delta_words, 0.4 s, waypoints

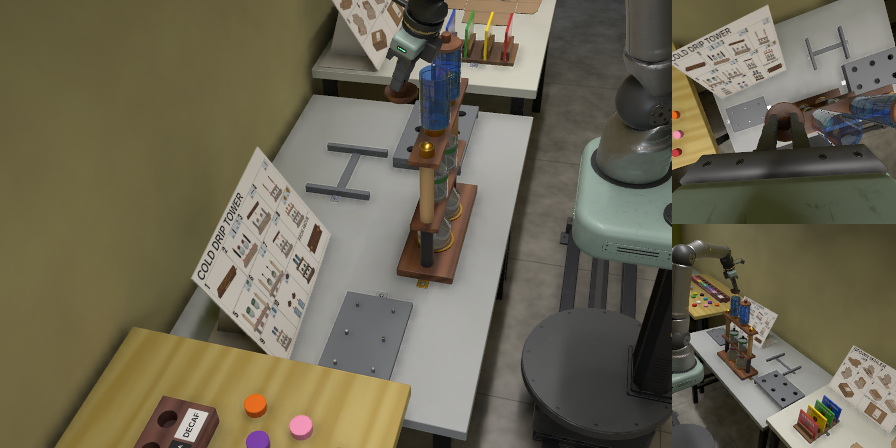R 56 723 1174, -29 94 17, 52 0 85, 17. Camera 1217, -6 67 74, 100 8 0

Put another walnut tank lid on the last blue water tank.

R right 52 up 40 away 50 ccw 12 close 16
